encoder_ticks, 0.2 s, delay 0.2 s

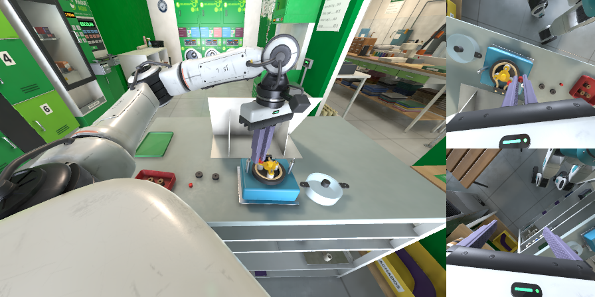R joints -27 125 50 99 -56 101 -145, 397 -333 1139, 0 0 -100, 0 100 0, 128. L joints 100 51 -81 107 -78 105 -48, 424 236 1027, -1 0 -100, -96 27 1, 13. Torso joints 342. Base. Head 48 39. Camera 127 64 1322, 52 58 -63, 74 -67 0
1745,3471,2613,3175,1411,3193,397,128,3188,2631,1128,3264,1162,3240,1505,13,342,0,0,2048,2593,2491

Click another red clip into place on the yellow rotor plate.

1745,3470,2613,3175,1411,3193,397,128,3148,2543,1110,3188,1107,3198,1429,8,342,0,0,2048,2593,2491
